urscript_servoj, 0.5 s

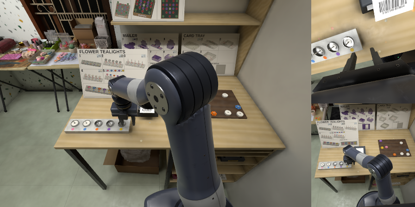R joints -31 32 85 0 63 38, 450 234 82, 1 0 -100, -11 -99 0, 44. Torso joints 424. Base. Head -6 45. Camera 22 146 632, 70 -7 -71, -10 -99 0
servoj([-0.5411, 0.5551, 1.4844, -0.0029, 1.0949, 0.6551])
rq_move(153)
set_torso([0.424])
set_base([0.000, 0.000, 0.0000])
set_head([-0.1045, 0.7869])

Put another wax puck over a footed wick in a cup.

servoj([-0.2851, 0.4155, 1.7142, -0.0112, 1.0077, 0.3952])
set_base([0.000, 0.000, 0.0002])
